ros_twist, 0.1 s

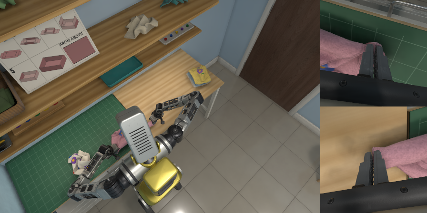R 337 -277 805, 9 26 -96, 0 97 26, 4. L 345 99 806, 8 -26 -96, 5 96 -26, 4. Base. Camera -257 132 2303, 39 -32 -86, -66 -75 -3

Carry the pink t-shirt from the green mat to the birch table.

right_twist: {linear: {x: 0.000, y: 0.000, z: 0.000}, angular: {x: 0.00, y: 0.00, z: 0.00}}
right_gripper: {position: 0.005}
left_twist: {linear: {x: 0.000, y: 0.000, z: 0.004}, angular: {x: 0.00, y: 0.00, z: 0.00}}
left_gripper: {position: 0.020}
cmd_vel: {linear: {x: 0.000, y: 0.000}, angular: {z: 0.00}}
